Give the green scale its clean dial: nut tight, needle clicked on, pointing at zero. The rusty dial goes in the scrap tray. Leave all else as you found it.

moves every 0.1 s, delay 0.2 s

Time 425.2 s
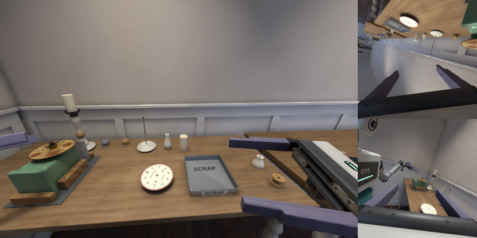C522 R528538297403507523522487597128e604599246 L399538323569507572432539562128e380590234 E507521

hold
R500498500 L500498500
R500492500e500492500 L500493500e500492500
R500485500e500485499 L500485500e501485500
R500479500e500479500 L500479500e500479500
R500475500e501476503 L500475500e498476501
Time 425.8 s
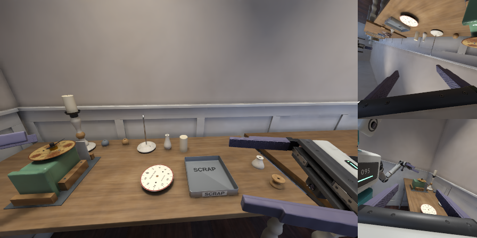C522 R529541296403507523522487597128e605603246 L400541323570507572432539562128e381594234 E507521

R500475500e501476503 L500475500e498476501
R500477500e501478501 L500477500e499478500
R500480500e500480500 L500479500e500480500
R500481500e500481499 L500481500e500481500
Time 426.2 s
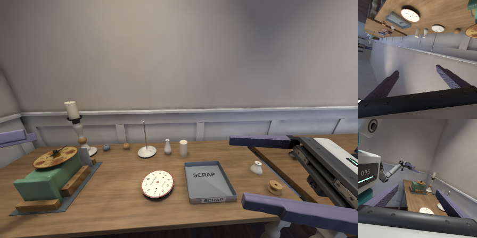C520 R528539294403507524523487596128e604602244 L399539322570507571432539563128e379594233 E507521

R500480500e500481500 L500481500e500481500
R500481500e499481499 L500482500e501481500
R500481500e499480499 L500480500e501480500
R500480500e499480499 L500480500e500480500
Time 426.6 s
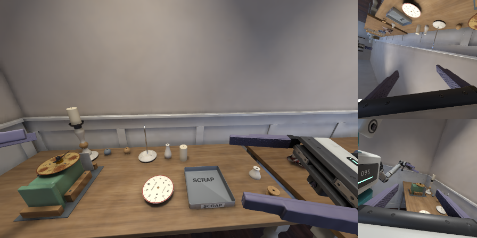C521 R527538295403507523522487597128e605601246 L399538321569507572432539562128e379592232 E507521

R500484500e499483497 L500484500e502482499
R500491500e498489495 L500491500e503488498
hold
hold
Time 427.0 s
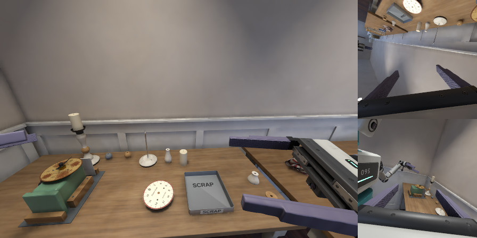C521 R528539297403507524523487596128e604601246 L400539325570507571433539563128e379592237 E507521

hold
hold
hold
B500500501
B500500507
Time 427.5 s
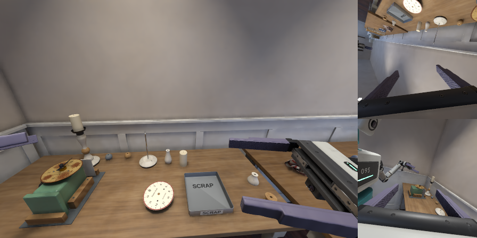C521 R528541297403507524523487596128e604601245 L400541325570507571433539563128e380593236 E507521

B500500515
B500500523
L499500500 B500500530
B500500538
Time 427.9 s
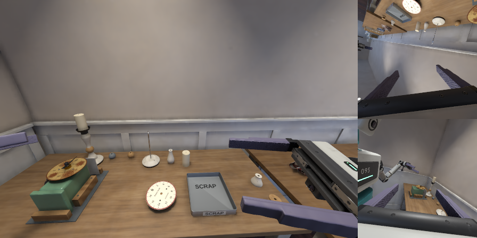C521 R527541297403507523522487597128e603601245 L399540324570507572432539562128e379593236 E507521

L499500499 B500500545
B500500551
R499500500 B500500557
B500500563
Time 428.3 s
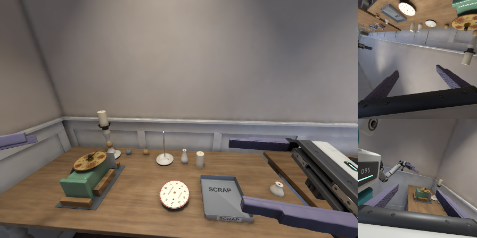C520 R527539298403507521520487597128e604600246 L397539321568507573431539561128e380591235 E507521

B500500568
R500499500 B500500572
B500500576
B500500579
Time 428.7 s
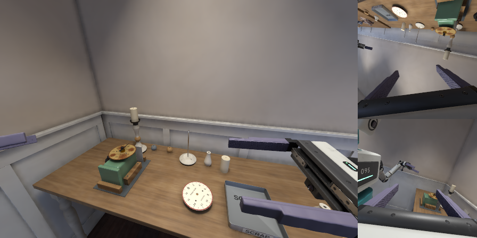C521 R524542296403507521520487597128e602603243 L395542319568507573431539561128e379594233 E507521

L499500499 B500500580
R500500500 B500500581
B500500582
B500500581
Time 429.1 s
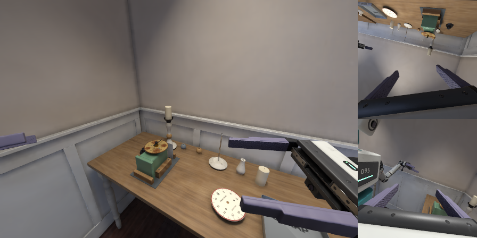C521 R524543296402507520519487597128e603603244 L394543318567507574430539560128e380595232 E507521

B500500579
R500500500 B500500578
B500500575
B500500571
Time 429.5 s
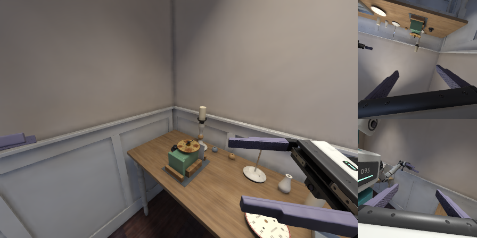C520 R524542298402507519518487597128e604603247 L394542319567507574430539559128e380594234 E507521

B500500567
L501499501 B500500562
B500500556
B500500550
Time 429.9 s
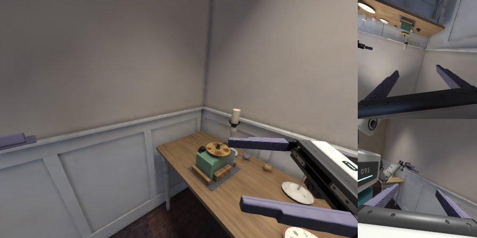C521 R524540297402507521520487597128e602601245 L394540320568507573431539561128e378592234 E507521

B500500543
R501500500 L501500500 B500500536
B500500528
B500500521
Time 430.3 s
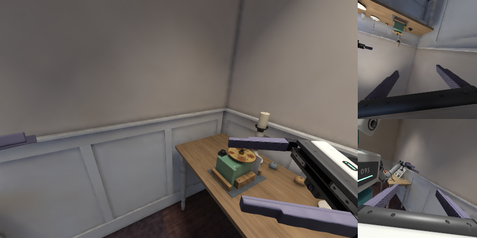C521 R524542296403507522521487597128e601603245 L394542320568507573431539561128e377594233 E507521

L501500501 B500500513
R501500500
L501500501 B507500500
B520500499
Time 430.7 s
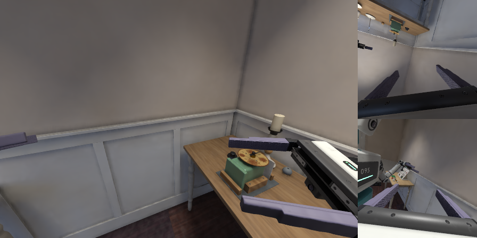C522 R526544297403507524523487596128e602604245 L398544324570507571433539563128e377596236 E507521

B533500500
B545500500
B553500500
B559500500
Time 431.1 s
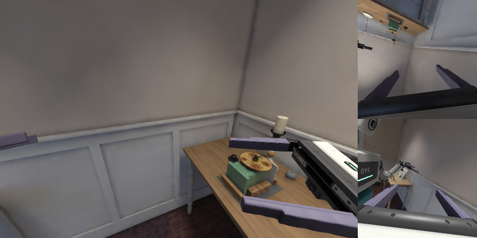C521 R529538300403507523522487597128e605599247 L400538326569507572432539562128e381590235 E507521

B560500500
B559500500
B554500500
B546500500
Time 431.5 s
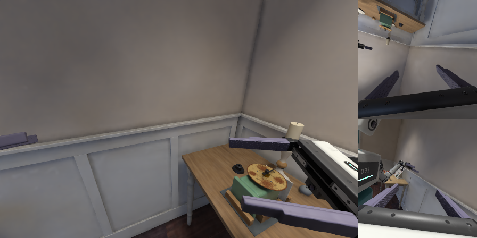C521 R528542300403507523522487597128e604603246 L399542325569507572432539562128e380594233 E507521

B535500500
B523500500
B510500500
B501500495
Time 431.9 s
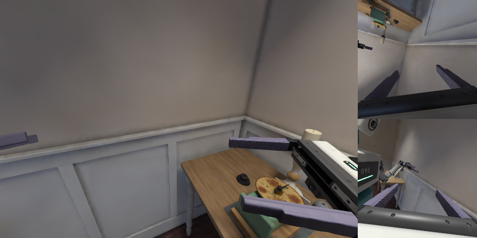C521 R528541299403507524523487596128e603601245 L399540327570507571433539563128e379593236 E507521

B498500486
B499500476
B500500466
R501500500 L501501501 B501500456
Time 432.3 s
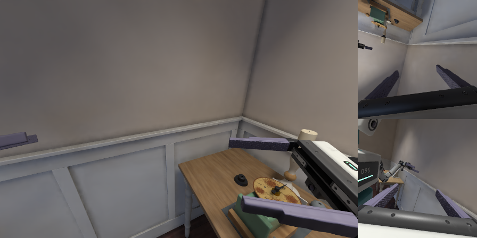C521 R529540297403507525524487596128e603601246 L400540326571507570433539564128e379593237 E507521

B501500448
L501500501 B500500441
B500500434
B500500429
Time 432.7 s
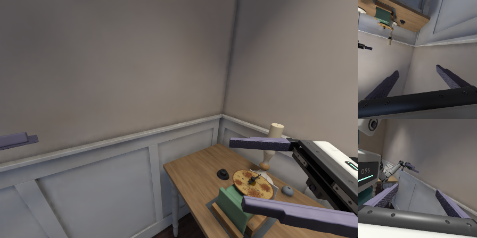C521 R532544291404507526525487596128e605605240 L404545321572507569434539564128e381597230 E507521

B500500425
B500500422
B500500421
B500500422
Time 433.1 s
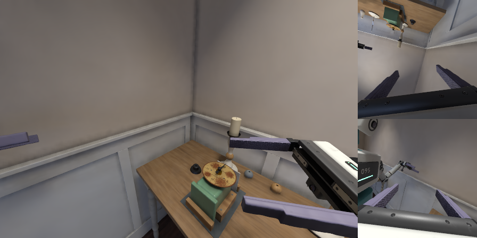C521 R530543296404507526525487596128e604604246 L402543325571507570434539564128e380595233 E507521

L500500500 B500500424
B500500427
B500500431
B500500437
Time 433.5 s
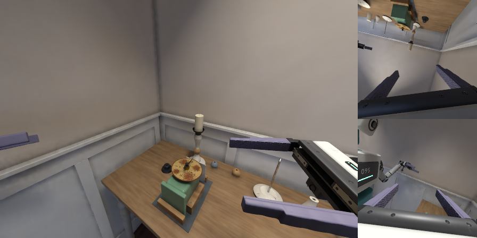C521 R528541294404507527526487596128e601602243 L401542325572507569434539565128e377594233 E507521

B500500444
B500500452
B500500460
L499500499 B500500470
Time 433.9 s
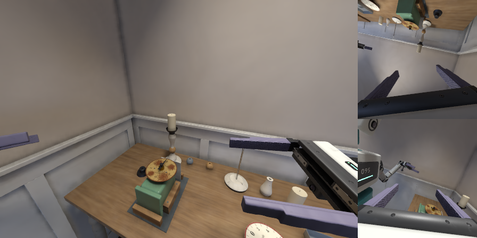C522 R529542297403507525524487596128e604603246 L401542326571507570433539563128e380594235 E507521

B500500480
R499500500 B500500491
L499500499
hold
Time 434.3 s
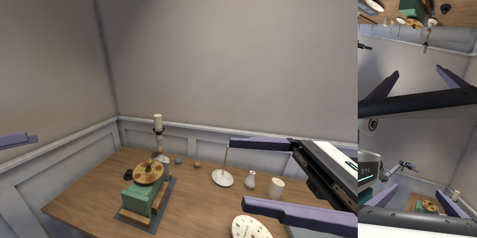C521 R528541297403507524523487596128e604602245 L400541324570507571432539563128e380594235 E507521

hold
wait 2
E489512
E466539
E437572
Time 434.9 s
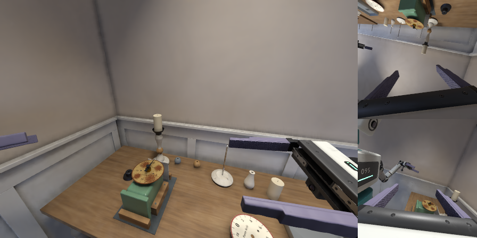C521 R528541297403507524522487597128e604602246 L399541323570507571432539562128e380594235 E507521

E415597
E408605
E420591
E448560
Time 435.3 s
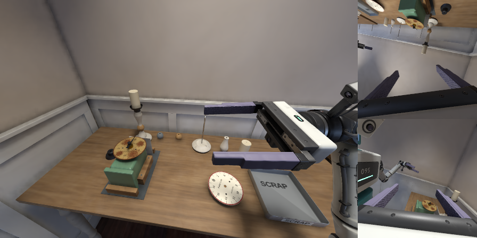C532 R516539300401507507506487599128e599600262 L384539306557507582423539550128e380591215 E494535

hold
hold
hold
hold
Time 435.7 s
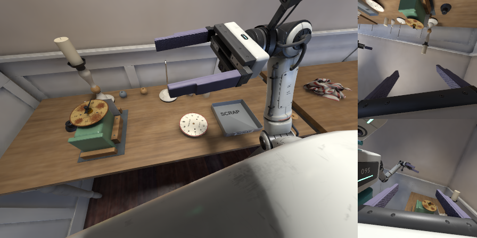C553 R491532305403507476475487596128e582593295 L365532268528507596411539524128e389585181 E479553

hold
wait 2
Le500503506
Le499505513
Le499506516
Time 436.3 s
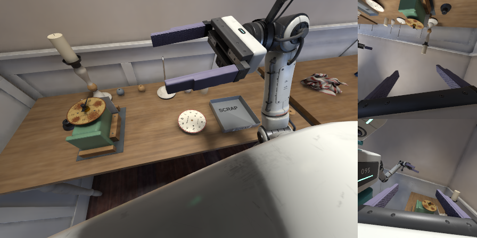C553 R491532305404507473472487595128e583593298 L366532265525507596410539521128e393584178 E478554

R499501501499500500460 L501501501500501501460e498504514
R495504502497501500460 L504503504498502503460e497500508
R489508505493502499460 L507507510496505506460
R482513509487503498500 L512511517494509510460
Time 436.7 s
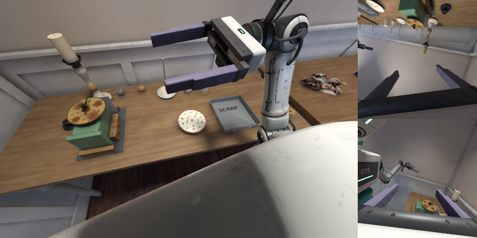C553 R491532305404507473472488595128e582593298 L367532265526507596410538522128e392586184 E478554

R475518513482505497460 L516515523492511513460
R471521515480505497460 L518517525491512515460
R470522515479506497460 L518518525490513515460
R470523516478506497460 L518518525490513515460
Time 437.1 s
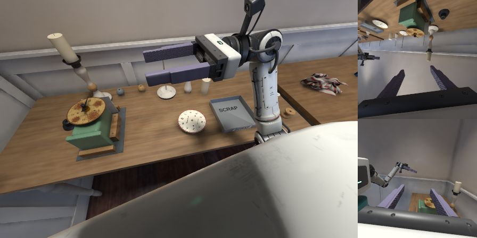C553 R482538310403505477477510597088e581595295 L372538274537522590408526531078e388581185 E478554

R470523516479506497463 L518518525491513515475
R470523516479506497500 L518518525491513516500
R471522515479506497500e482508494 L517517524491513515500e483462510
R472521514480506497500e481507495 L515516523492512514500e486470520
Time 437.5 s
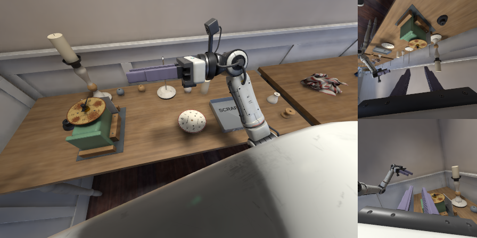C553 R468549316401503484486541590030e575599292 L380546285546545576412511547046e380568186 E478554

R473521514481505497500e483505496 L513516522492511514500e490482531
R473521515480505497500e482504497 L514516523492512514500
R472522516479506496500e480503496 L515516524491513515500
R470523516479506496500e479503496 L515516525491513515500
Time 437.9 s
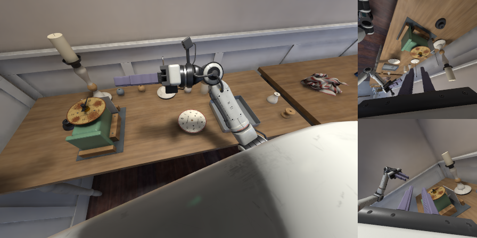C553 R456558323401504490495567574030e568602290 L387553295547565560421500562023e374555195 E478554

R470524515479506497500 L515516525491513516500e505492549
R470524515479506497500 L515517525491513516500e505483542
R470523516479506497500 L514516524491513516500e506477538
R471524516479506496500 L513516524491513515500e509476538
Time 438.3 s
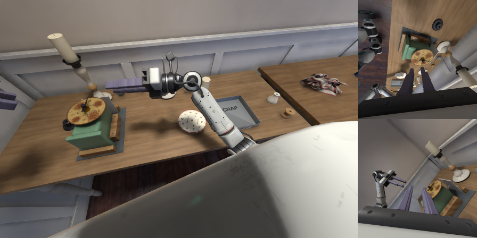C553 R442569329400507497505588548030e558604288 L393561306540583540437494577023e374553218 E478554

R471524515479506496500 L513515524491513515500e513477539
R469523514480506497500 L513515524491513516500e516475538
R467523513482505497500 L513516524491513516500e519475538
R468519510488504498500 L512518524491512516500e524476537
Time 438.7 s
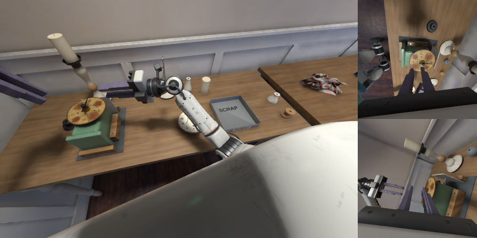C553 R429579336401512502512598517030e547603288 L399568316526595520456493589023e378542236 E478554

R471516506493503499500 L511520524492512515500e526477535
R477511504497502499500 L509524519494510511500e521487524
R484506502 L506527512496506507500e514500516
R492503500 L502524506498503504500e506507506
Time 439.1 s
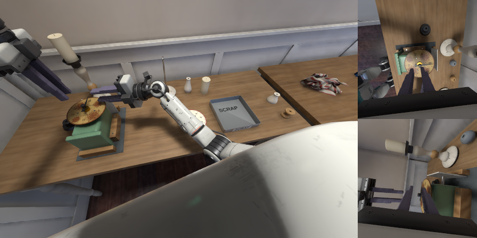C553 R415587339401515505515599499030e536600288 L404576327505600503475499597023e388531252 E478554

R498501499500500500500 L501517502
L501509500
hold
R500500501
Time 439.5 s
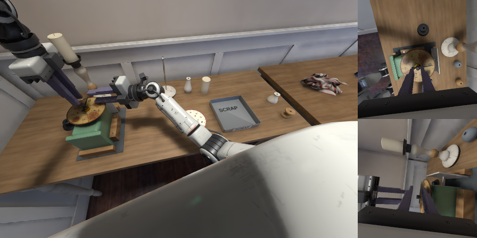C553 R412588339401516505516599499030e532598288 L405585329500600500479500598023e392532257 E478554

hold
L500501500
R496502500 L500504501
R491504501 L500508501500501500500
